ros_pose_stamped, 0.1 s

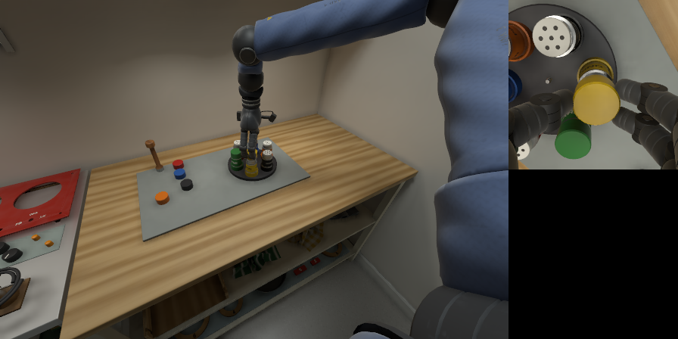R 750 -211 997, 0 1 -100, -87 50 1, 36, tips 0 -29 176, 15 30 177, -15 29 178. Base. Camera 138 -31 1434, 73 -23 -64, -30 -95 0
pose: {position: {x: 0.7503, y: -0.2106, z: 0.9969}, orientation: {x: -0.502, y: 0.865, z: 0.004, w: 0.000}}
gripper: {position: 0.0355}
thumb: {thumb_x: 0.0000, thumb_y: -0.0285, thumb_z: 0.1757}
index: {index_x: 0.0152, index_y: 0.0295, index_z: 0.1772}
middle: {middle_x: -0.0152, middle_y: 0.0295, middle_z: 0.1775}
base: {forward: 0.0000, left: 0.0000, turn_left: 0.000}

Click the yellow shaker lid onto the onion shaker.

pose: {position: {x: 0.7504, y: -0.2103, z: 0.9888}, orientation: {x: -0.502, y: 0.865, z: 0.004, w: 0.000}}
gripper: {position: 0.0207}
thumb: {thumb_x: 0.0000, thumb_y: -0.0055, thumb_z: 0.1669}
index: {index_x: 0.0152, index_y: 0.0113, index_z: 0.1714}
middle: {middle_x: -0.0152, middle_y: 0.0105, middle_z: 0.1716}
